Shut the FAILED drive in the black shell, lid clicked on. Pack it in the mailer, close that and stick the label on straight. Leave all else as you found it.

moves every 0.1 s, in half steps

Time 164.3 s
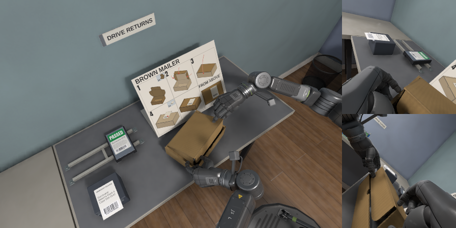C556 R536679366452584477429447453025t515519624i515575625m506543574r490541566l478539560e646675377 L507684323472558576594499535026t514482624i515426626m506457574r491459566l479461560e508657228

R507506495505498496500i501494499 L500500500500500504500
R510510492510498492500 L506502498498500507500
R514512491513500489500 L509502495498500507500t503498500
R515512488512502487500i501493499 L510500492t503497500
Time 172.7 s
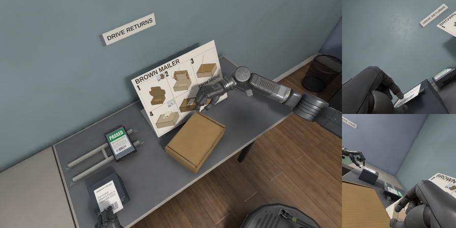C556 R517678378449578463423440478005t515532624i515561625m506543574r490540566l478539560e627674371 L432687281459557571529582451003t515468624i516442626m506456575r490459566l478461560e519686189

Lt500496500i501506500
Lt500496500i501505499
Lt500495500
Lt500499500
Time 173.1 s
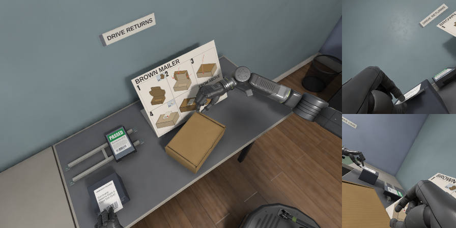C556 R517678378449578463423440478005t515532624i515561625m506543574r490540566l478539560e627674371 L432687281459557571529582451000t515464625i517447626m506456575r490459566l478461560e519686189

Lt501488496i502514495m500500498r500500499l501500499
Lt503476489i505527487m500500497r500500497l501500497
Lt504468483i507535479m500500497
Lt504470484m500500497r500500497l501500497
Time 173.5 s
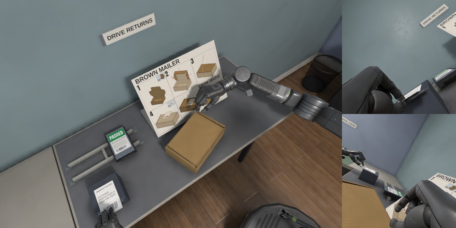C556 R517678378449578463423439478005t515532624i515561625m506543574r490540566l478539560e627674371 L431686281459557572529582451000t515460623i517449625m506456572r490460564l479461557e519686189

Li507534479m500500497r500500497l501500497
L504496499i507534480m500500497
L504486499497500499500m500500497r500500497l500500498
L504470499
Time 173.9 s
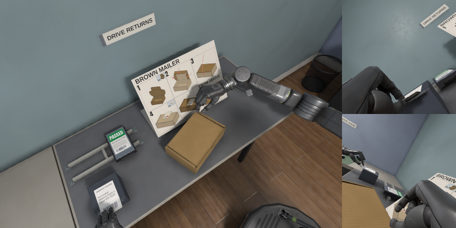C556 R517678378449578463423440478005t515532624i515561625m506543574r490540566l478539560e627674371 L431686281459557572529582451000t515459623i517450625m506456568r490460561l479461554e519685189

L504452499m500500497r500499497l500500498
L503436497
L504424499t504473486i507534479m500500497r500499498l500499498
L505418502
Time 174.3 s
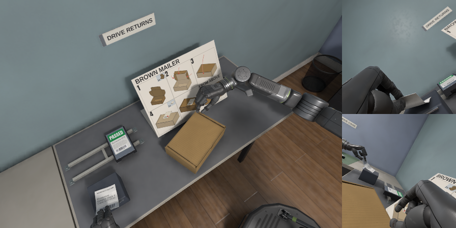C556 R517678378449578463423440478005t515532624i515561625m506543574r490540566l478539560e627674371 L431675281459557571529582451000t514458622i517450625m506456565r490459558l479460552e516678186

L512416508t505473486m500499498r499499498l500499499
L527426522500496500500
L541444534500494500500
L542468533t507473486r500499499l500499500
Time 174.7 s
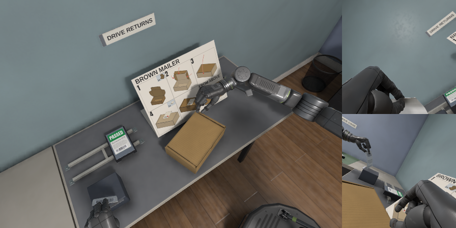C556 R517678378449578463423440478005t515532624i515561625m506543574r490540566l478539560e627674371 L435662283458558570530582451000t513458622i517451625m506455563r490458556l478459551e514666182

L533486526500496500500
L526496522
L525494521
L527496522t510473487
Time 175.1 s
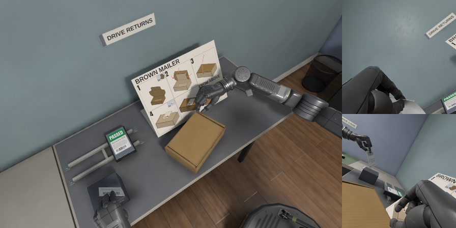C556 R517678378449578463423440478005t515532624i515561625m506543574r490540566l478539560e627674371 L441659289457558569531582452000t512457622i517451625m506455563r490457556l478459551e514657181

L527496520500498500500
L524494519
L526496518500496500500
L543498535500494500500
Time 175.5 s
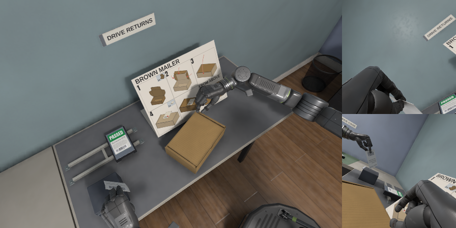C556 R517678378449578463423439478005t515532624i515561625m506543574r490540566l478539560e627674371 L445659293456557569532582452000t511457622i518452624m506455563r490457556l478459551e514647181

L560496550498492501500t512473486i506531481e494424530
Re499498498 L575496562498490501500t507491497i500502499e495428543
L584496569498490501500t500502503i498492506m500501502r500500501l501500501e491452550
L587500572497490499500i499493505r500500502e487474556
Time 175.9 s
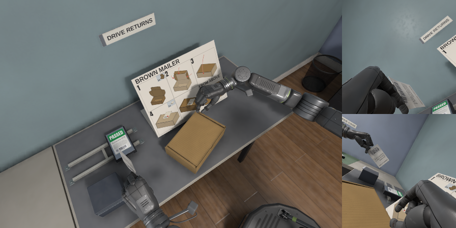C556 R518678378449578463423439478005t515532624i515561625m506543574r490540566l478539560e627673371 L459658304451557566535582455000t514437614i521474613m506454563r490457556l478458551e513634188

L586500575497490499500t502510506i498488508m500502503l501501502e485484568
L588500576500488500500t500522509i495476512m501503504r500501503l500501503e486478576
R502498499 L588500576500488500500i495476512m501504507r500502505l500502504e488478588
L590498575500488500500m501504508r500502506l500501505e494472596
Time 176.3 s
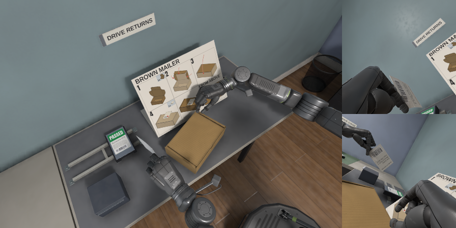C556 R517678378449578463423440478005t515532624i515561625m506543574r490540566l478539560e627673371 L476659319446558562538582457000t514437615i521472615m506453564r490459560l478460555e510630202

L590498575500490500500m500504509e500474607
L590496575500490500500t501522509r500500503l501500503e506478613
L586498575500488500500r500500502e511488615
L586500576500488500500m501502509e520492621
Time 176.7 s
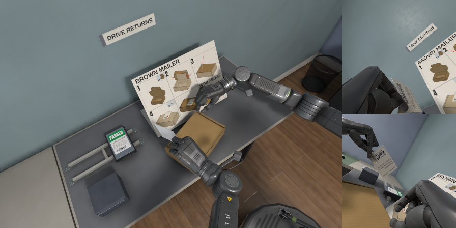C556 R517678378449578463423439478005t515532624i515561625m506543574r490540566l478539560e627673371 L493659334442558557542581460000t512445619i520469617m506456570r490460565l479461559e511625224

L588500576501490502500e529494622
L587498572501490502500e535500615
L581500568501490502500e538508607
L569498557500490500500e538508590
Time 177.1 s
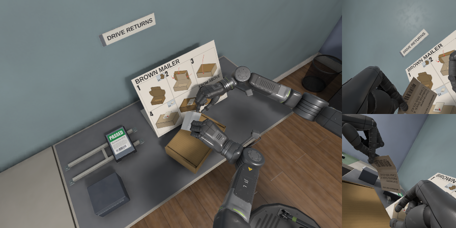C556 R518678378449578463423439478005t515532624i515561625m506543574r490540566l478539560e627673371 L510659349438558553544582463000t510447620i520468617m506456573r490460566l479461559e518625247

L547498540e530506562
L527496520502496499500e519500533
L510498505e508502514
hold
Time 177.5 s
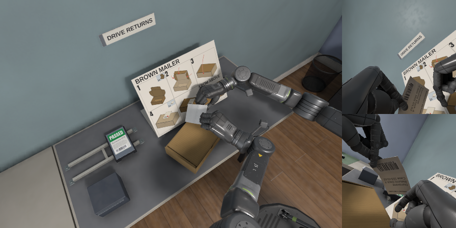C556 R518678378449578463423439478005t515532624i515561625m506543574r490540566l478539560e627673371 L517659355436557551545582465000t509449620i520467618m506456574r490460566l479461559e523625256

hold
hold
hold
hold
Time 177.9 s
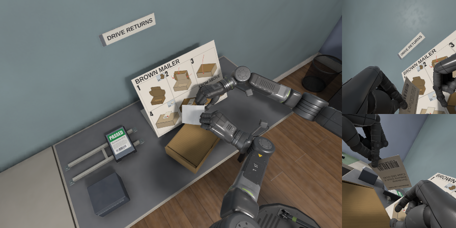C556 R518678378449578463423439478005t515532624i515561625m506543574r490540566l478539560e627673371 L517659354436558551545582465000t507450621i519464619m506456574r490460566l479461559e522625256

R507496502501500502500 L500498496497500503500
R514496508 L499498496491498505500
R523494517501496504500 L498496494485496510500
R532494522501494504500 L498494494475494514500
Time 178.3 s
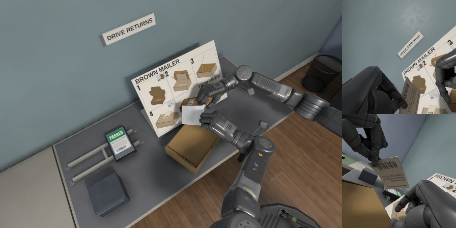C556 R520678380448577462425438478005t515532624i515561625m506543574r490540566l478539560e629674372 L517659354433558547543581461000t507450621i519464620m506456574r490460566l479461559e523624256

R538492528504494505500e516492509 L495494493467492519500
R538492526502494506500 L496494495457492523500
R529492521 L496496495448490526500
R519496512501496502500 L495496493440490529500e527478522
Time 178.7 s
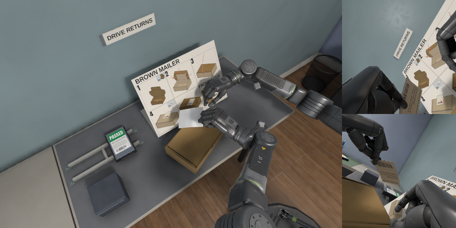C556 R527677385447576461428436474005t515532624i515561625m506543574r490540566l478539560e632673374 L515659353422557526534573441000t507450621i519464620m506456574r490460566l479461559e528619259

L495498493434490529500e532482529
L496498495431492528500e531484527
R500496496 L496498495430494529500e525496527
L496500495429494527500
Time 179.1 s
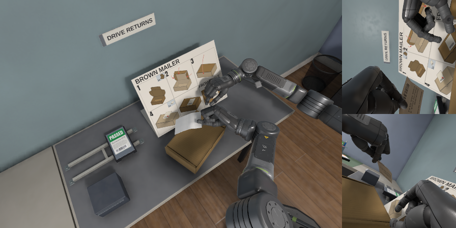C556 R528677386447576461428436473005t515532624i515561625m506543574r490540566l478539560e632673374 L514658351411545497526545414000t507450621i519464620m506456574r490460566l479461559e534616264

L496502495430496524500e513514523
L499502496429498522500e501532521
L498504494426500519500e491546521
L496504495426502519500e495548521
